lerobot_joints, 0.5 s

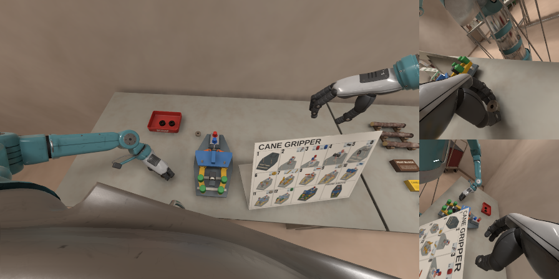R joints 86 57 -74 100 110 -70 -39, 464 -210 1112, 1 0 -100, 19 98 0, 44, tips 15 17 124, 24 76 125, 7 76 125. L joints 29 64 -69 97 101 -45 -89, 279 275 779, 0 0 -100, 14 99 0, 25, tips 15 -26 125, 24 -66 126, 7 -66 126. Torso joints 382. Base. Head 16 57. Camera 111 19 1424, 52 15 -84, 27 -96 0
{"right_j1.pos": 85.7, "right_j2.pos": 56.8, "right_j3.pos": -73.7, "right_j4.pos": 99.6, "right_j5.pos": 109.6, "right_j6.pos": -70.0, "right_j7.pos": -39.4, "right_grip.pos": 46, "right_thumb_x.pos": 15.0, "right_thumb_y.pos": 17.4, "right_thumb_z.pos": 124.4, "right_index_x.pos": 23.7, "right_index_y.pos": 76.2, "right_index_z.pos": 125.2, "right_middle_x.pos": 6.8, "right_middle_y.pos": 75.9, "right_middle_z.pos": 125.2, "left_j1.pos": 28.9, "left_j2.pos": 63.6, "left_j3.pos": -69.2, "left_j4.pos": 97.2, "left_j5.pos": 101.5, "left_j6.pos": -45.4, "left_j7.pos": -89.4, "left_grip.pos": 26, "left_thumb_x.pos": 15.3, "left_thumb_y.pos": -25.6, "left_thumb_z.pos": 124.8, "left_index_x.pos": 24.2, "left_index_y.pos": -65.8, "left_index_z.pos": 125.7, "left_middle_x.pos": 6.6, "left_middle_y.pos": -65.8, "left_middle_z.pos": 126.2, "t1.pos": 381.7, "forward.pos": 0.0, "left.pos": 0.0, "turn_left.pos": 0.0, "pan.pos": 16.0, "tilt.pos": 57.3}

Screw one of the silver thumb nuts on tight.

{"right_j1.pos": 85.7, "right_j2.pos": 56.8, "right_j3.pos": -73.7, "right_j4.pos": 99.6, "right_j5.pos": 109.6, "right_j6.pos": -70.0, "right_j7.pos": -39.4, "right_grip.pos": 45, "right_thumb_x.pos": 15.3, "right_thumb_y.pos": 17.0, "right_thumb_z.pos": 124.3, "right_index_x.pos": 23.7, "right_index_y.pos": 76.0, "right_index_z.pos": 125.2, "right_middle_x.pos": 6.7, "right_middle_y.pos": 76.6, "right_middle_z.pos": 125.0, "left_j1.pos": 29.0, "left_j2.pos": 63.9, "left_j3.pos": -69.1, "left_j4.pos": 97.7, "left_j5.pos": 101.4, "left_j6.pos": -45.5, "left_j7.pos": -89.1, "left_grip.pos": 8, "left_thumb_x.pos": 16.1, "left_thumb_y.pos": -41.4, "left_thumb_z.pos": 120.8, "left_index_x.pos": 23.3, "left_index_y.pos": -58.8, "left_index_z.pos": 123.8, "left_middle_x.pos": 5.6, "left_middle_y.pos": -57.8, "left_middle_z.pos": 122.8, "t1.pos": 381.7, "forward.pos": 0.0, "left.pos": 0.0, "turn_left.pos": 0.0, "pan.pos": 15.9, "tilt.pos": 57.3}
